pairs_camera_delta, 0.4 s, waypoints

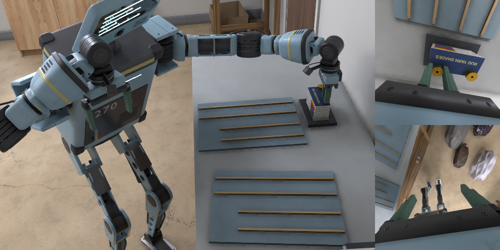R -215 -23 1283, 9 80 59, -77 43 -47, 110. L 524 -104 1718, 8 80 59, 3 -60 80, 24. Base. Camera 1088, -9 -80 -59

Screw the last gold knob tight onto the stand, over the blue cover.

R: position x=+0 y=+0 z=+0 | L: position x=+0 y=+0 z=+0 rotation rx=-0.1 ry=-0.8 rz=-0.6 grip=+15 | base forward=+0 left=+0 turn_left=+0.0
